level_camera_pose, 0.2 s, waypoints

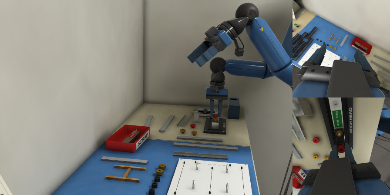R 322 417 1570, 0 100 0, 99 0 -16, 24. L 167 125 1174, -74 66 -10, -13 0 99, 94. Base. Camera 497, 0 21 98, 100 0 0
R580604643500600500599500484024 L542531543426566490487500599094 B500500500

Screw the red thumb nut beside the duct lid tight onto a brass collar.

R580604642500600500583500444034
